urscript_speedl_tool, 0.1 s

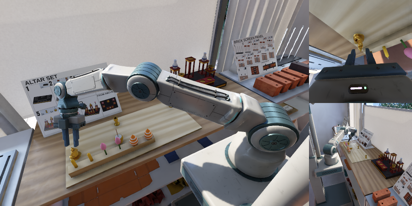R -379 499 411, -5 88 -48, 99 0 -11, 31. Base. Camera 587, -4 60 80, 100 6 0

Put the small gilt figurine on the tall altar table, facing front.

speedl(in_tool([0.002, 0.004, 0.043, 0.03, -0.07, -0.04]), a=5)
rq_move(192)
set_base([0.000, 0.000, 0.00])
